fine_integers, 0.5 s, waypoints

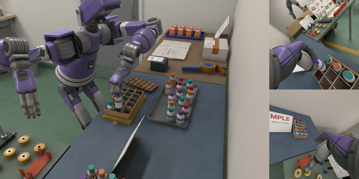R 330 -540 274, 0 -1 -100, 86 -50 0, 96, tips 15 -12 123, 21 106 124, 4 106 125, -13 107 122. L 407 -169 155, 0 0 -100, 8 100 0, 16, tips 15 -30 124, 24 -60 126, 6 -62 125, -10 -42 56. Base. Camera 1017 -839 741, -51 68 -53, 81 59 -2
33011,-53978,27365,27190,15654,-49,9600,1496,-1203,12307,2110,10564,12424,395,10632,12533,-1254,10668,12163,40707,-16886,15531,1316,31341,56,1596,1511,-3047,12430,2429,-6046,12575,619,-6240,12517,-1009,-4199,5575,0,0,0

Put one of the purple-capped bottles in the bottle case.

33002,-53979,27355,27192,15655,-43,9600,1492,-1200,12307,2112,10562,12425,393,10631,12533,-1256,10666,12164,40645,-16839,14100,1328,31516,-73,114,1678,-4521,12020,2217,-5295,12267,599,-5573,12249,-1007,-4202,5567,4,-13,0
